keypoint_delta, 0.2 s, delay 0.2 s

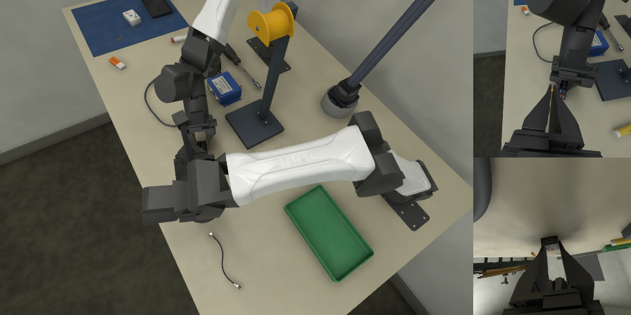R -66 576 311, 12 72 -68, 98 0 18, 24. L -86 469 261, -26 63 73, 96 14 23, 4. Camera 589, 5 90 44, 100 -5 0

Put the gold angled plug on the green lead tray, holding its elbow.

R500500500510500501490500498 L511505497502504497510507498
